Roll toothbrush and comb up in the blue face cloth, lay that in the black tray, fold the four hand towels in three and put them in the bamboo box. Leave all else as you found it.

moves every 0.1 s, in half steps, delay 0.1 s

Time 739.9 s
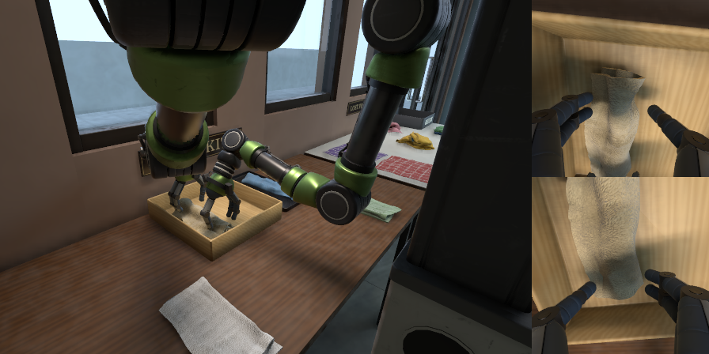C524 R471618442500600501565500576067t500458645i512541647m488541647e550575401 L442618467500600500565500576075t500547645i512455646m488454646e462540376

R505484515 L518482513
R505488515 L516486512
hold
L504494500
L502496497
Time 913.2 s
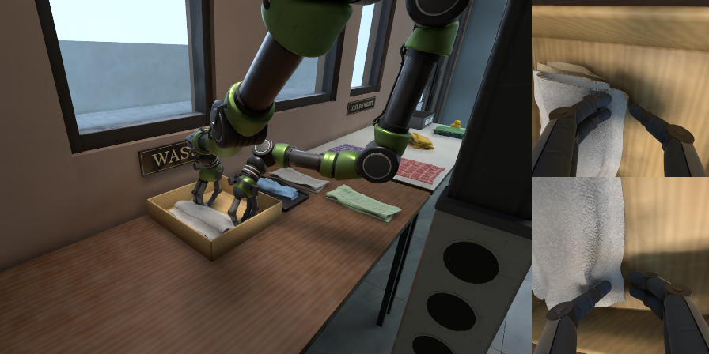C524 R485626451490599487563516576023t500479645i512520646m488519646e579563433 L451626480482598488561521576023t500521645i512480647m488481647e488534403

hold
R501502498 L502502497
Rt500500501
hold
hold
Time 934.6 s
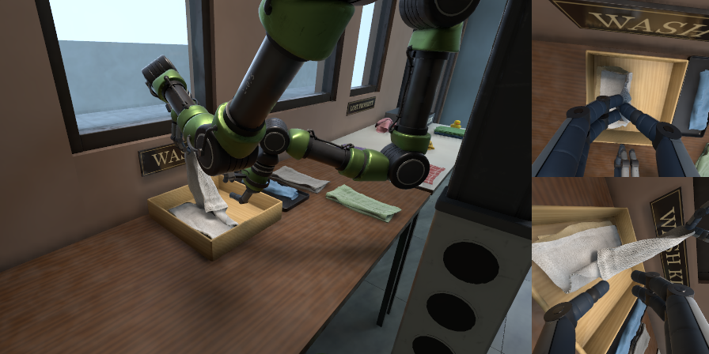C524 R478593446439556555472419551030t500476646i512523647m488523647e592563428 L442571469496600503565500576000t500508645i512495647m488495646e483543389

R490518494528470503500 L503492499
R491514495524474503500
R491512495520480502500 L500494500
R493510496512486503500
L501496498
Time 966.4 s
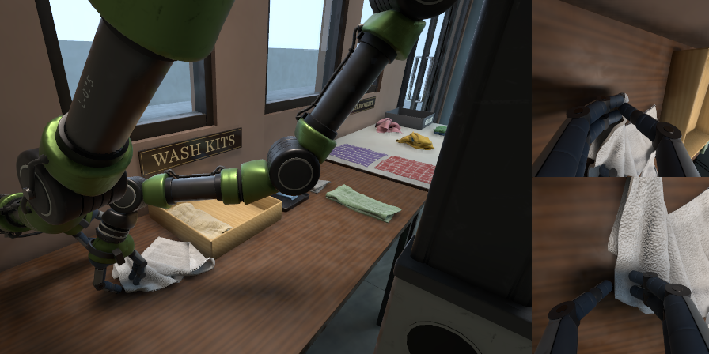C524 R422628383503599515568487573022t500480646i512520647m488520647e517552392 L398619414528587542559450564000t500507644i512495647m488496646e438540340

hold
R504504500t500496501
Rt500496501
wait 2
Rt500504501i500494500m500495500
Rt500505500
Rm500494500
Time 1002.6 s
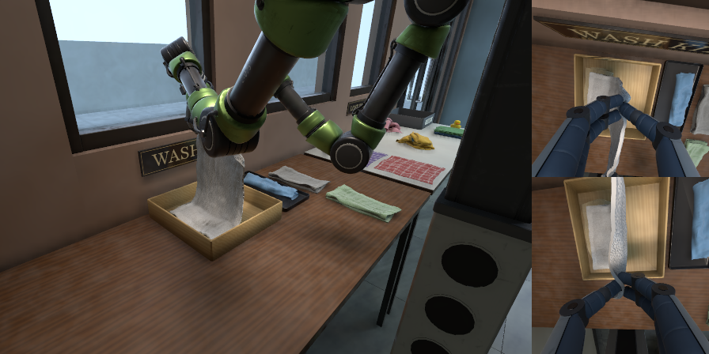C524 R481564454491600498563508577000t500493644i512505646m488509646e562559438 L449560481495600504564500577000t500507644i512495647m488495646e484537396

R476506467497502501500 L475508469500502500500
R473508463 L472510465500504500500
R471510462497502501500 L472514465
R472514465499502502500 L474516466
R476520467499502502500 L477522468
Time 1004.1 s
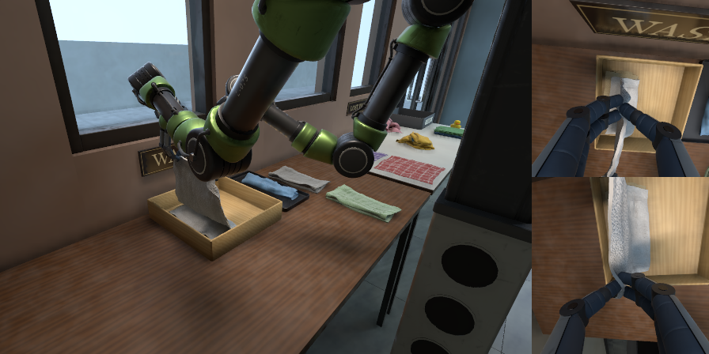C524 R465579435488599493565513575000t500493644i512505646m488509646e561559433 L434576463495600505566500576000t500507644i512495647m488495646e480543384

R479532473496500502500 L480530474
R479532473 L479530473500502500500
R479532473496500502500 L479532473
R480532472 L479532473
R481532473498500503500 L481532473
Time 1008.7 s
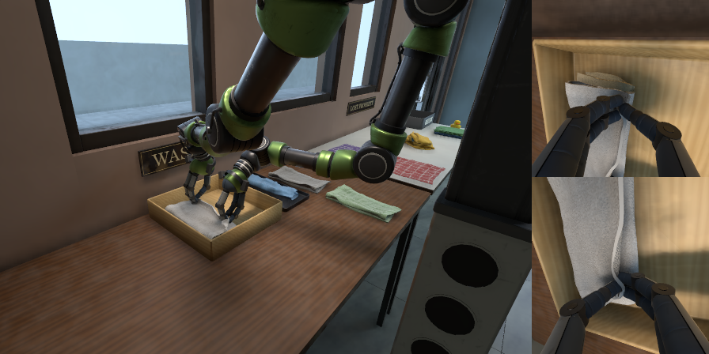C524 R474619446475594476562534571000t500493644i512505646m488509646e576562432 L444618475476595480562531572000t500507644i512495647m488495646e486535399

R501500498
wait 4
R499498497 L499498497
hold
hold
hold
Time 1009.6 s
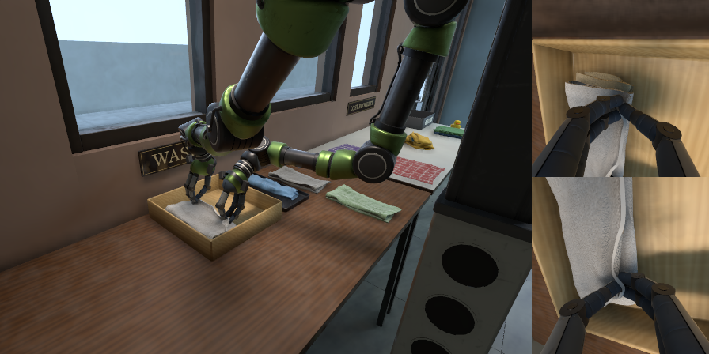C524 R474619446475594476562534571000t500493644i512505646m488509646e576562432 L444618475475595480562532572000t500507644i512495647m488495646e486535400

R503500502 L501500498
R507502504 L501502498
R508502507
R509502505 L502502497
L502502497
R504500500
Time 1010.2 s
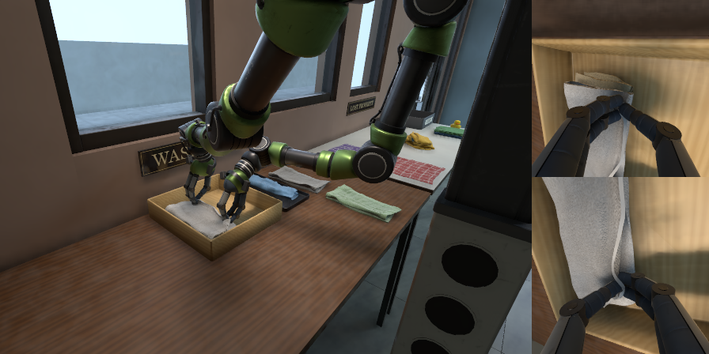C524 R475619447475594476562534571000t500493644i512505646m488509646e576562433 L444619475475595480562531572000t500507644i512495647m488495646e486534400

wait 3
Rt500522486i500481490m500480490 Lt500477487i500519489m500519490
Rt500507495i500496496m500493496 Lt500492495i500504495m500505496
Rt500489501i500512500m500509500 Lt500510500i500488499m500488500
Rt500483501i500518500m500514500 Lt500517501i500482500m500482500
Rt500481502i500518500m500516500 Lt500520502i500480501m500481500
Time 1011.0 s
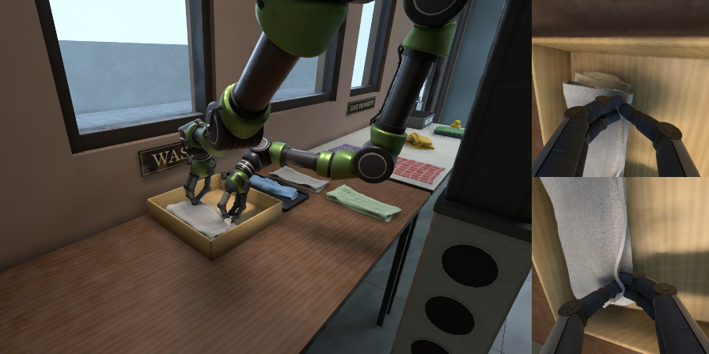C524 R475620447475594476562534571000t500492643i512508646m488510646e576562433 L444619475475595480562531572000t500507643i512494645m488493646e486534400

Rt500488501i500512500m500510500 Lt500513502i500488501m500488501
Rt500496501i500504501m500504501 Lt500504501i500496501m500495501
Lm500500501
Rt500505499i500497500m500497500 Lt500496499i500503500m500503500
Rt500512496i500491497m500491497 Lt500499500i500501500m500501500
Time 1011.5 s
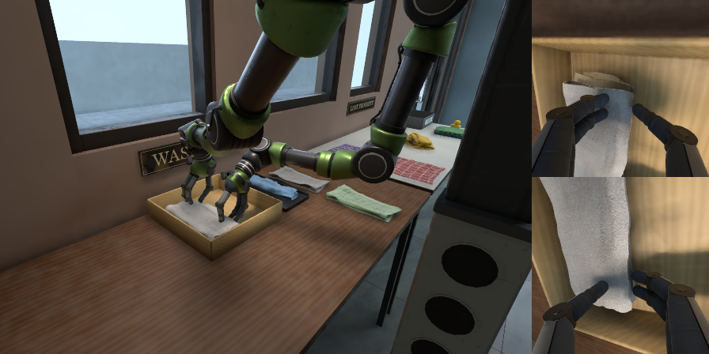C524 R475620447475594476562534571031t500476646i512523647m488523647e576562433 L444619475475595480562532572030t500524646i512477647m488477647e486534400

Rt500513496i500490497m500490497
Rt500507498i500494499m500494499 Li500499500
Rt500492503i500506502m500506502
R502498501 L501498498
L503496499
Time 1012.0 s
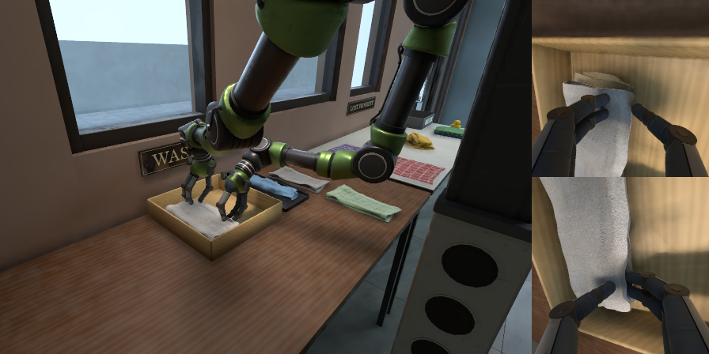C524 R476619447475594476562534571023t500480645i512520646m488520646e576562433 L444619475475595480562532572030t500524646i512477647m488477647e486534400

R503496502 L503494502
R503496502i500501500
hold
hold
R501498498
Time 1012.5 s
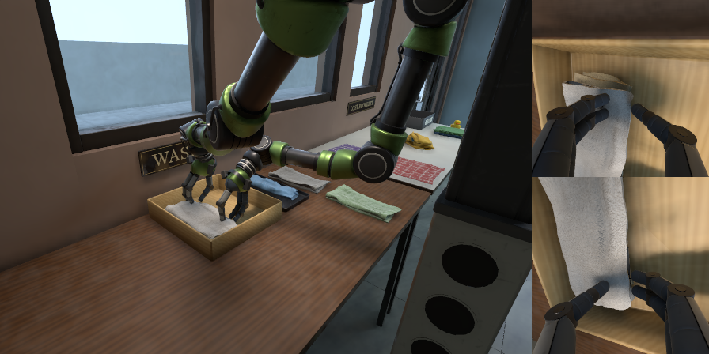C524 R476619448475594476562534571029t500476646i512523647m488523647e576562433 L444619475475595480562532572030t500524646i512477647m488477647e486534401

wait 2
R501488498503500499500 L503486499501500498500
R503478499 L503476499504498498500
R504468498507498497500 L504466498506498494500
R504462498510498494500 L503460495507498492500
R505454496511498493500 L504454493508498491500
R508450495512498491500 L505448491511498490500
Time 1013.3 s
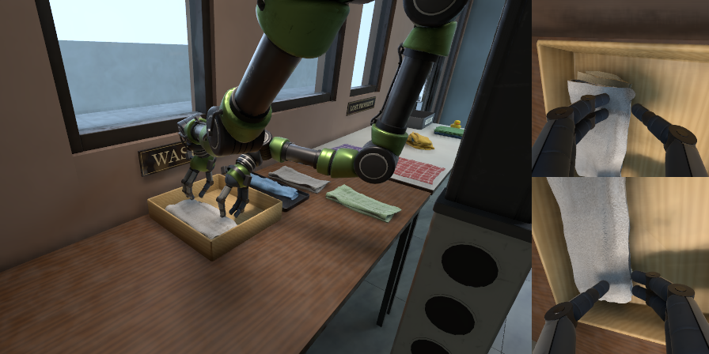C524 R476614448477595479562531572029t500476646i512523647m488523647e577563432 L444614476478596482562528573030t500524646i512477647m488477647e487537398

R510446492513498489500 L507448488513500489500
R512446488513500489500 L508446486515500486500
R513446487513500489500 L509448485515500486500
R513448487513500489500 L507448484515500486500
R513450487513500489500 L509452485517502487500
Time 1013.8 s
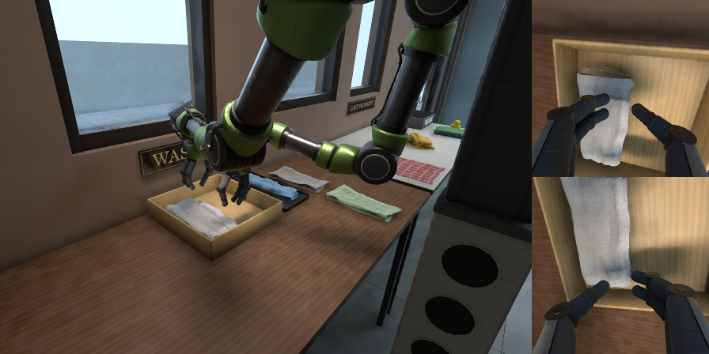C524 R478603447484598489563519575029t500476646i512523647m488523647e577563431 L446603474487599492564515576030t500524646i512477647m488477647e487543391

R510456487512502491500 L506458485514502488500
R509462489510502492500 L507464488512500491500
R508470491508500495500 L506470490509500493500
R506480494504500498500 L504480493505500496500
R504490498
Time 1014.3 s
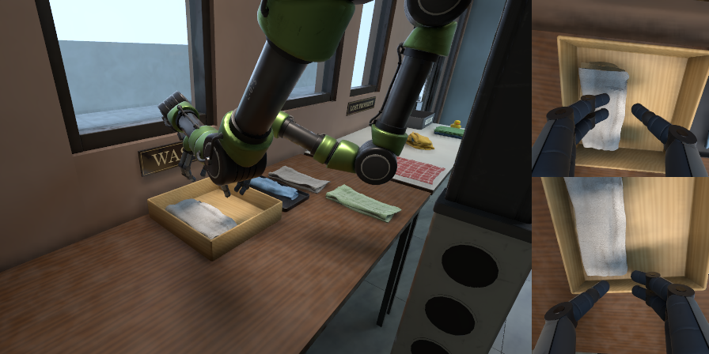C524 R481594445490600498565508576029t500476646i512523647m488523647e576562431 L447593471495600503565501576030t500524646i512477647m488477647e488547385

hold
hold
hold
hold
B500495500
B500486500
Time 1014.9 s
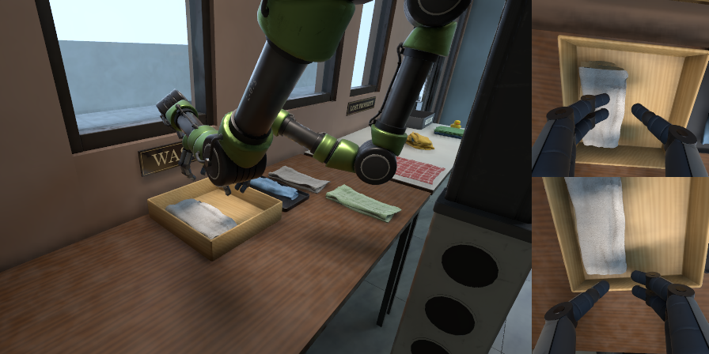C524 R481593445491600498565508576029t500476646i512523647m488523647e576562431 L448593471496600503565500576030t500524646i512477647m488477647e488546385

B500475500
R507500504500500500500 B500465500
B501456499
B501449499
R503498502 B501444499
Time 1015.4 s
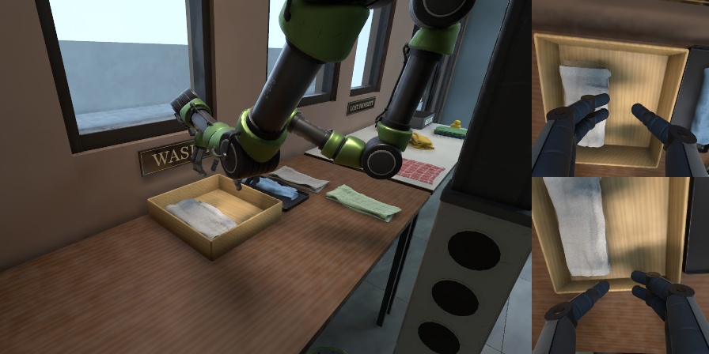C524 R492593458491600498565507576029t500476646i512523647m488523647e588562447 L459593485496600503565500576030t500524646i512477647m488477647e500546401

B500439500
B500436500
B501435500
B501435499
B501437499
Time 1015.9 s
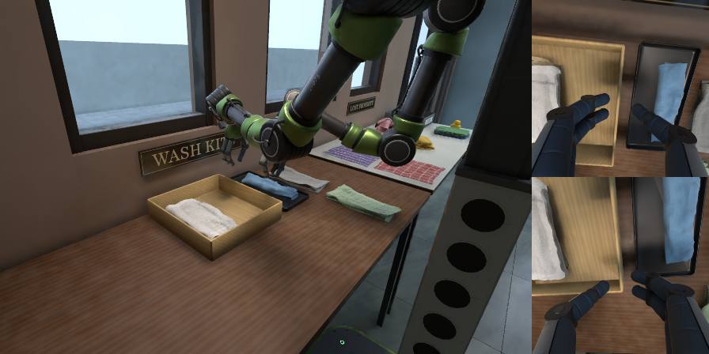C524 R511593482491600498565507576029t500476646i512523647m488523647e605562468 L477593508496600503565500576030t500524646i512477647m488477647e517546422

B501440499
B501445499
B500452499
B500460500
B500469500
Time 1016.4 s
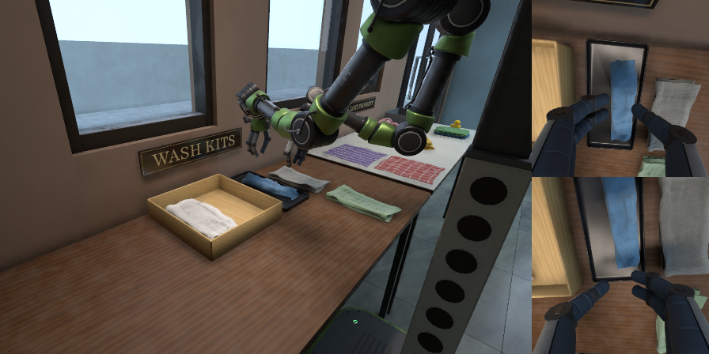C524 R532593509491600498565508575029t500476646i512523647m488523647e628562495 L499593536496600503565501576030t500524646i512477647m488477647e539546450

B500478500
B500489500
hold
hold
B500500500
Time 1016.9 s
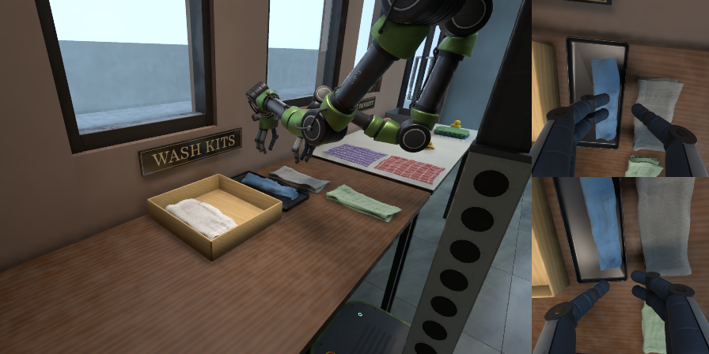C524 R537593515491600498565508576029t500476646i512523647m488523647e631562500 L504593541496600503565501576030t500524646i512477647m488477647e543547454

hold
hold
hold
hold
R504508500501500498500 L504506500501500498500
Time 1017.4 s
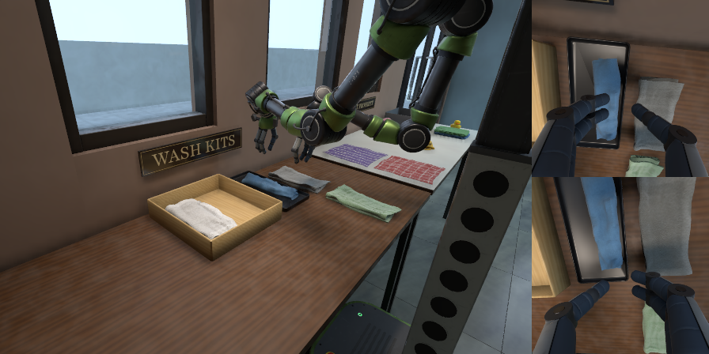C524 R537593515491600498565507576029t500476646i512523647m488523647e631562500 L504593541496600503565500576030t500524646i512477647m488477647e543546455

R509516505505500496500 L510516503
R515526509507498492500 L514526508503498495500
R520530514508498491500 L519532511504498493500
R523536516510496487500 L521536515507496492500
R524540519511498486500 L523540516507498492500
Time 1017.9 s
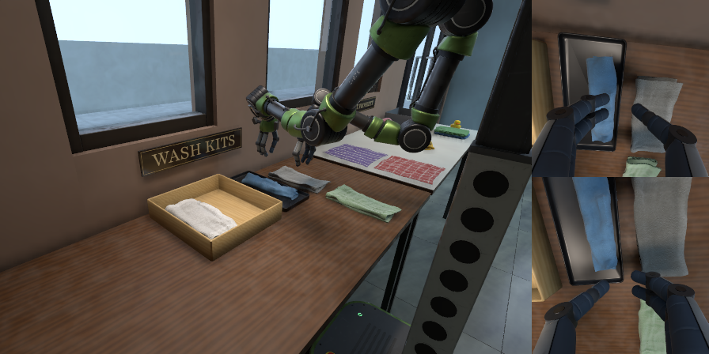C524 R539597516495600501565503576029t500476646i512523647m488523647e632563500 L506597543498600505565497576030t500524646i512477647m488477647e544546455

R525544520513496487500 L525544517507496492500
R525546520513496487500 L525546517505496491500
R527546521513496487500 L526546518506496490500
R527546521513498487500 L526546518506498490500
R525548520513498487500 L526546518508498491500
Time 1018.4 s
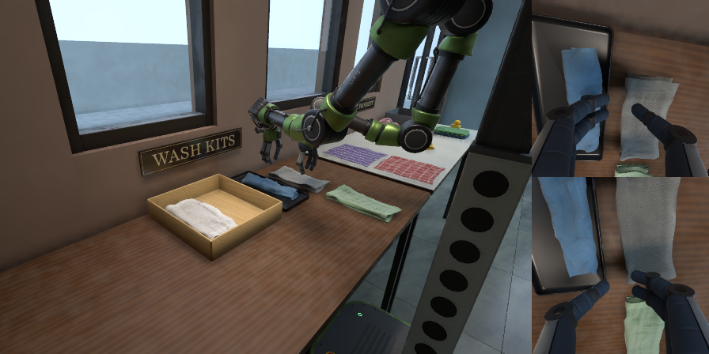C524 R544607521505599510562489578029t500476646i512523647m488523647e633563499 L511607547505600509562490578030t500524646i512477647m488477647e544546456

R523548516513498487500 L523546516507498492500
R520548514509498489500 L521548512506498494500
R516548512507498492500 L515548509
R511548509 L511546504
R509544505 L507542504
